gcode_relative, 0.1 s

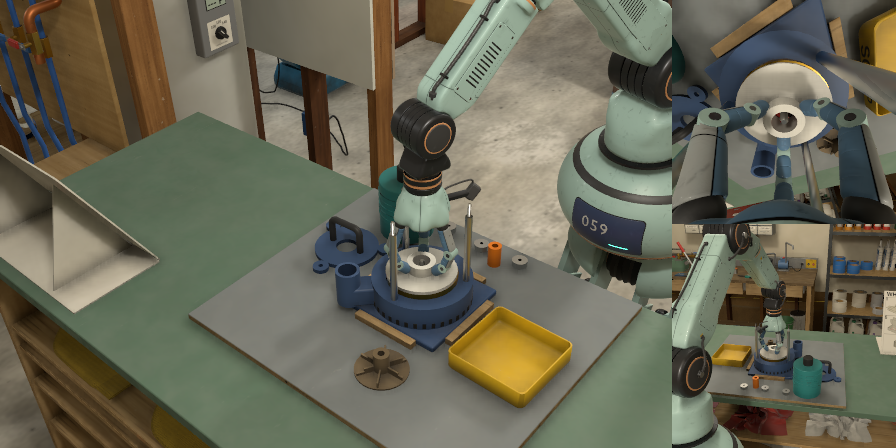R 490 -134 958, 0 0 -100, 84 54 0, 40, tips 0 -27 146, 24 14 146, -25 14 146. Camera 1331 508 1802, -58 -57 -58, -67 74 -6

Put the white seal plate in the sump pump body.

G91 G1 X0.3 Y-0.2 Z1.1 A0.0 B0.0 C0.0 S35.0
M100 (thumb) 0.0 -11.4 4.2
M100 (index) 16.5 8.2 6.7
M100 (middle) -16.6 7.8 6.3
